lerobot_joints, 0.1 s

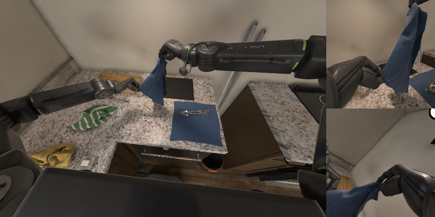R joints 111 32 -113 105 7 -15 101, 578 54 1285, 40 51 -76, 47 60 65, 0, tips 15 45 100, 19 50 107, 2 43 104, -10 41 103, -24 42 92. L joints 69 67 -87 110 59 -16 64, 547 177 1113, 12 -65 -75, -98 6 -21, 0, tips 13 -37 103, 18 -46 107, 2 -40 103, -11 -38 103, -23 -39 92. Torso joints 882. Base. Head 6 54. Camera 127 8 1542, 58 6 -81, 10 -100 0
{"right_j1.pos": 110.7, "right_j2.pos": 32.2, "right_j3.pos": -113.0, "right_j4.pos": 104.5, "right_j5.pos": 6.7, "right_j6.pos": -14.8, "right_j7.pos": 101.0, "right_grip.pos": 0, "right_thumb_x.pos": 14.7, "right_thumb_y.pos": 45.4, "right_thumb_z.pos": 99.5, "right_index_x.pos": 19.0, "right_index_y.pos": 50.1, "right_index_z.pos": 106.5, "right_middle_x.pos": 2.3, "right_middle_y.pos": 42.8, "right_middle_z.pos": 103.8, "right_ring_x.pos": -10.4, "right_ring_y.pos": 40.5, "right_ring_z.pos": 102.5, "right_little_x.pos": -23.7, "right_little_y.pos": 42.0, "right_little_z.pos": 91.8, "left_j1.pos": 69.0, "left_j2.pos": 67.0, "left_j3.pos": -87.5, "left_j4.pos": 109.8, "left_j5.pos": 59.4, "left_j6.pos": -15.9, "left_j7.pos": 63.8, "left_grip.pos": 0, "left_thumb_x.pos": 12.9, "left_thumb_y.pos": -37.5, "left_thumb_z.pos": 102.7, "left_index_x.pos": 18.3, "left_index_y.pos": -45.7, "left_index_z.pos": 106.5, "left_middle_x.pos": 2.4, "left_middle_y.pos": -40.4, "left_middle_z.pos": 103.2, "left_ring_x.pos": -10.6, "left_ring_y.pos": -37.8, "left_ring_z.pos": 102.6, "left_little_x.pos": -23.4, "left_little_y.pos": -39.4, "left_little_z.pos": 91.9, "t1.pos": 881.9, "forward.pos": 0.0, "left.pos": 0.0, "turn_left.pos": 0.0, "pan.pos": 5.7, "tilt.pos": 54.3}

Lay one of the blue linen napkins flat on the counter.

{"right_j1.pos": 111.3, "right_j2.pos": 31.9, "right_j3.pos": -113.8, "right_j4.pos": 107.2, "right_j5.pos": 7.1, "right_j6.pos": -21.2, "right_j7.pos": 102.2, "right_grip.pos": 0, "right_thumb_x.pos": 17.0, "right_thumb_y.pos": 65.1, "right_thumb_z.pos": 86.0, "right_index_x.pos": 16.3, "right_index_y.pos": 26.9, "right_index_z.pos": 95.6, "right_middle_x.pos": 3.7, "right_middle_y.pos": 36.0, "right_middle_z.pos": 100.1, "right_ring_x.pos": -10.4, "right_ring_y.pos": 40.5, "right_ring_z.pos": 102.5, "right_little_x.pos": -23.6, "right_little_y.pos": 42.0, "right_little_z.pos": 91.8, "left_j1.pos": 69.9, "left_j2.pos": 70.1, "left_j3.pos": -85.8, "left_j4.pos": 112.0, "left_j5.pos": 54.9, "left_j6.pos": -18.5, "left_j7.pos": 63.0, "left_grip.pos": 0, "left_thumb_x.pos": 18.0, "left_thumb_y.pos": -67.1, "left_thumb_z.pos": 83.8, "left_index_x.pos": 15.3, "left_index_y.pos": -20.8, "left_index_z.pos": 94.5, "left_middle_x.pos": 4.1, "left_middle_y.pos": -35.1, "left_middle_z.pos": 100.3, "left_ring_x.pos": -10.6, "left_ring_y.pos": -37.8, "left_ring_z.pos": 102.6, "left_little_x.pos": -23.3, "left_little_y.pos": -39.4, "left_little_z.pos": 91.9, "t1.pos": 881.7, "forward.pos": -0.1, "left.pos": 0.0, "turn_left.pos": 0.0, "pan.pos": 5.7, "tilt.pos": 54.3}
